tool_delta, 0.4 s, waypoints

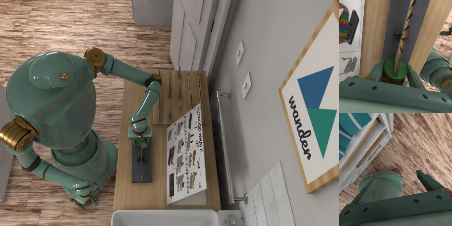R -349 1591 431, 0 100 0, -52 0 -86, 110. L -75 1311 646, 2 100 0, -100 2 -5, 58. Base. Camera 2200, 4 85 53, 100 -5 0

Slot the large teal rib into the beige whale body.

L500500494500500500508 B500500500
